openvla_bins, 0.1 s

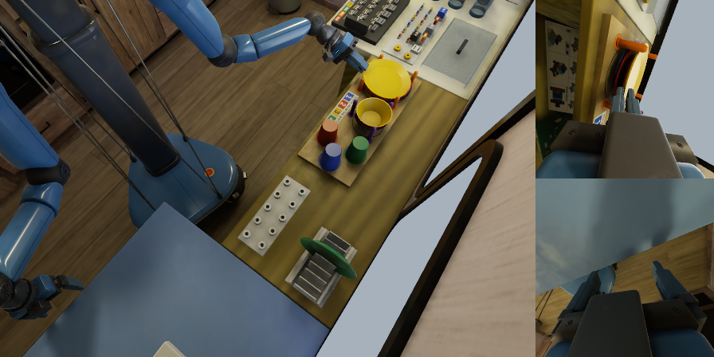R -549 316 825, 3 40 91, -77 59 -23, 94. L 329 -385 1079, 80 54 26, 40 -16 -90, 7. Base. Camera 1671, -3 -40 -91

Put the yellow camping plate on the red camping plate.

128 128 128 128 128 128 255 126 126 127 128 128 128 23 128 128 128
